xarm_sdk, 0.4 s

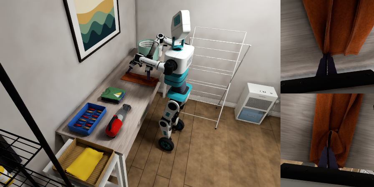R 345 41 52, 1 0 -100, 19 -98 0, 4. L 643 18 37, 52 10 -85, -19 98 0, 4. Base. Camera -396 1466 1111, 40 -67 -62, -86 -51 0
right.set_servo_cartesian([344.9, 41.3, 52.1, 179.8, -0.3, 10.7])
right.set_gripper_position(23)
left.set_servo_cartesian([643.2, 17.9, 37.1, 179.8, 32.0, -169.2])
left.set_gripper_position(26)
base.move(0.0, 0.0, 0.0)

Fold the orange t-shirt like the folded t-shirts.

right.set_servo_cartesian([344.4, 45.5, 32.0, 180.0, -0.4, 10.6])
right.set_gripper_position(0)
left.set_servo_cartesian([643.6, 18.5, 31.9, 179.9, 32.0, -169.2])
left.set_gripper_position(0)
base.move(0.0, 0.1, 0.0)
